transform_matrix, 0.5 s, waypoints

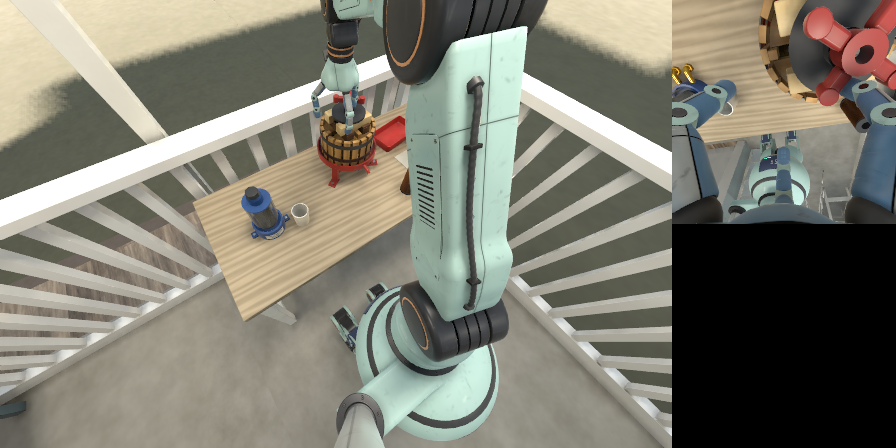R 509 -145 288, 0 1 -100, -65 -76 -1, 112, tips 0 -62 147, 58 34 146, -54 31 147. Base. Camera 27 175 714, 39 -25 -88, -54 -84 0
matrix: 0.759 -0.651 -0.001 0.509 -0.651 -0.759 0.012 -0.145 -0.009 -0.008 -1.000 0.288; gripper: 0.112; thumb: 0.000 -0.062 0.147; index: 0.058 0.034 0.146; middle: -0.054 0.031 0.147
base: 0.000 0.000 0.000

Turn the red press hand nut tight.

matrix: 0.758 -0.652 -0.005 0.556 -0.652 -0.758 0.015 -0.127 -0.013 -0.008 -1.000 0.288; gripper: 0.107; index: 0.051 0.030 0.147; middle: -0.054 0.031 0.146
